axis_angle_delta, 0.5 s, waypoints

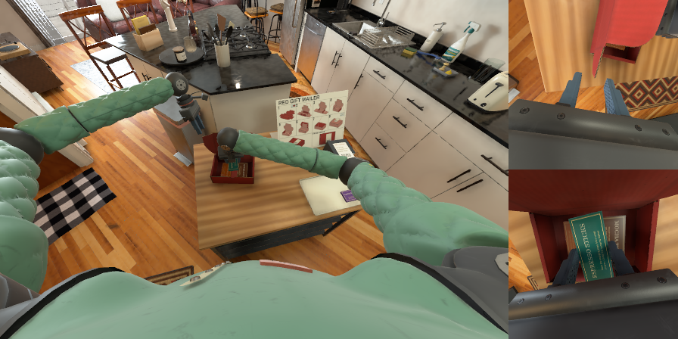R 669 82 106, 25 2 -97, 8 -100 0, 48. L 782 230 217, -20 -24 -95, -98 7 19, 38. Base. Head -3 54. Camera 139 0 777, 57 -3 -82, -5 -100 0

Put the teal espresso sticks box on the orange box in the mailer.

right position: 0.5 4.6 0.0; rotation: 0.04 -0.03 -1.00 8.7; gripper: 3.8
left position: 0.0 -0.1 0.0
base: 0.0 0.0 0.0
head: 0.1 -0.2
